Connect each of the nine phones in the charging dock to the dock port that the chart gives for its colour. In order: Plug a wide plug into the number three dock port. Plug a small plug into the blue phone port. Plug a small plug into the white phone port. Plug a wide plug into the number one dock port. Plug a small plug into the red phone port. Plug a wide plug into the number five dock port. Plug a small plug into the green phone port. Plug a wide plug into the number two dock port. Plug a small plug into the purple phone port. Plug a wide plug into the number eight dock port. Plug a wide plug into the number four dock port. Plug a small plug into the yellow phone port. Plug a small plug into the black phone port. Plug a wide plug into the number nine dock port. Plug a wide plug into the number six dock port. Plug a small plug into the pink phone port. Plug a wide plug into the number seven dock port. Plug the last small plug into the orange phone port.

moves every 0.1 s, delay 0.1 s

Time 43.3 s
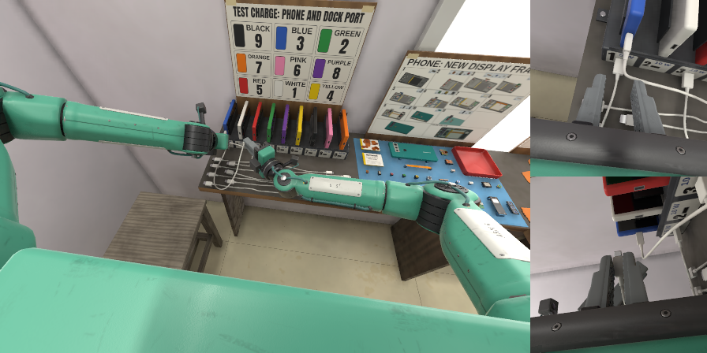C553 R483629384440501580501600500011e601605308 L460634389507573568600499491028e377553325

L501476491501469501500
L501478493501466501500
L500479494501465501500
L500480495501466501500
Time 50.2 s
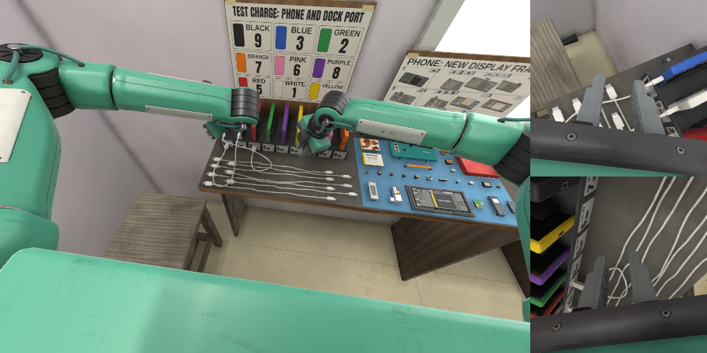C553 R533634376487597522533525409022e618566312 L458614382446571545564500577028e401549339

R539508488490524462500 L497497492500485500500e516489505
R538508489492526461500 L498506494500489500500e513491504
R536509490494527464500 L499516496500494500500e514494504
R531513491495524469500e457510514 L499523498e513500504
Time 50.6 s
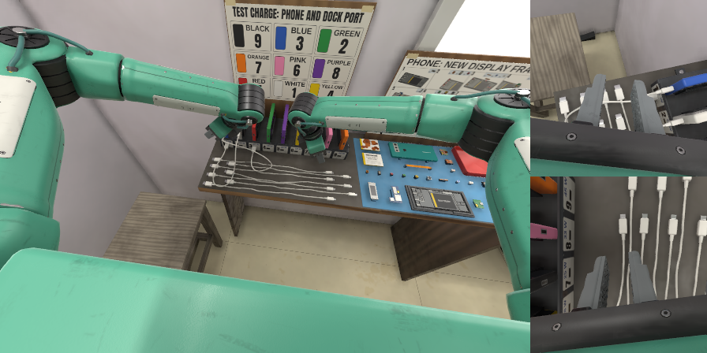C553 R550638372547589501503500400022e601558322 L457615380439571535549500587028e406543340

R523517494497518477500e460508512 L501524499
R513521498499511487500e469509508 L501524499
R506521500500505494500 L500521499
R502517501 L501515499
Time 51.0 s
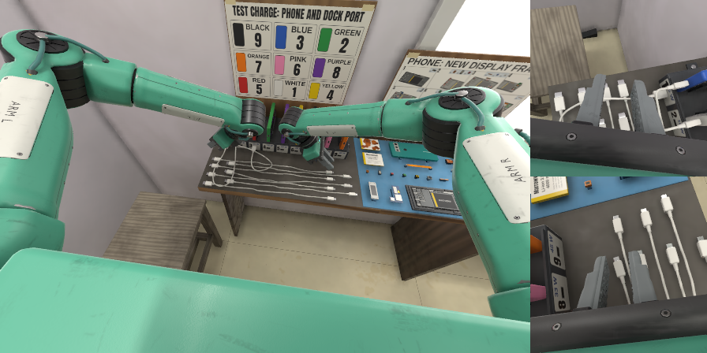C553 R559645370569571485479500402022e586561326 L457626380438571534548500588028e410545341

R501510500500500500500 L501508499
R501504500
hold
hold
